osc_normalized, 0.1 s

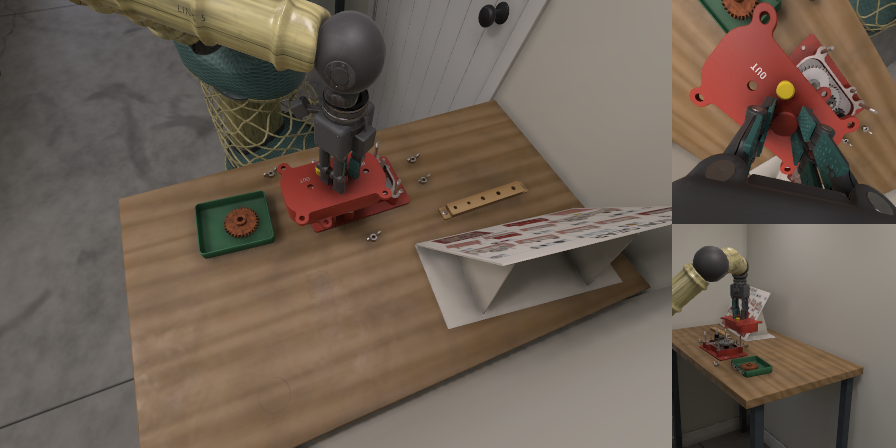R 719 -369 196, 1 0 -100, -5 100 0, 32. Base. Camera 941 -649 672, -29 36 -88, 74 67 4

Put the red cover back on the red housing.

[-0.029, 0.136, -0.002, 0.000, 0.000, 0.000, 1.00, 0.000, 0.000, 0.000]
